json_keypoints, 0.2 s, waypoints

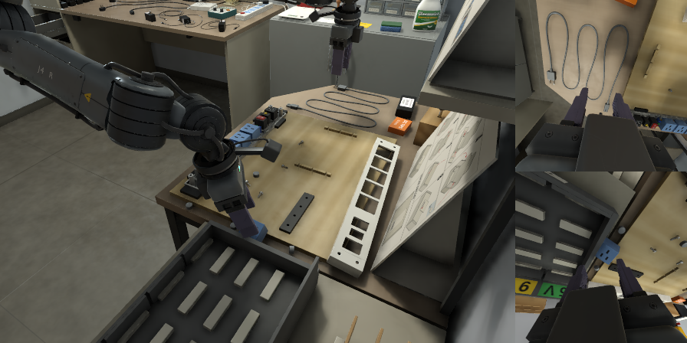R 350 -288 86, 24 18 -95, -60 80 0, 56. L 301 298 143, 0 0 -100, 0 -100 0, 47. Base. Camera 594 -638 531, -41 66 -63, 86 51 -3
{"right": {"points": [320.5, -309.1, 200.5, 372.3, -318.5, 86.1, 327.0, -257.6, 85.8]}, "left": {"points": [301.7, 298.0, 263.0, 301.4, 263.9, 143.1, 301.3, 331.2, 142.9]}, "base": [0.0, 0.0, 0.000]}

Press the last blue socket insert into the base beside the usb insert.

{"right": {"points": [327.6, -312.5, 196.2, 381.2, -302.2, 82.8, 319.3, -258.2, 82.9]}, "left": {"points": [301.9, 297.7, 263.0, 301.6, 263.7, 143.1, 301.5, 331.0, 142.9]}, "base": [0.4, -0.3, 0.000]}
